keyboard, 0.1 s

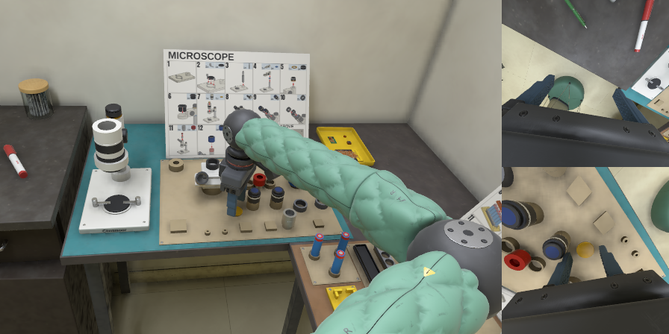R 26 651 739, 0 100 0, -34 0 -94, 51. L -580 425 594, 0 100 0, 90 0 44, 110. Camera 680, 6 59 81, 100 -10 0

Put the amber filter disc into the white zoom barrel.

R> f4
